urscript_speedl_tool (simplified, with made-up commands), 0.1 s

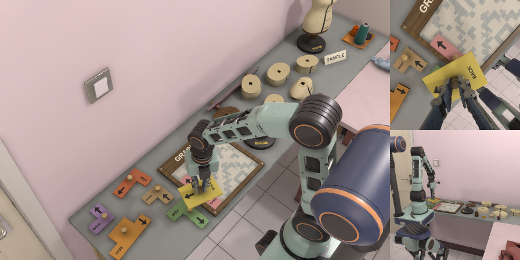R 23 1162 685, -1 100 0, 98 1 22, 15. Base. Camera 1284, 0 78 62, 100 0 0

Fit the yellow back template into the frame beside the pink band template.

speedl(in_tool([0.093, 0.072, 0.023, -0.06, 0.04, 1.36]), a=5)
rq_move(255)
set_base([0.000, 0.000, 0.00])
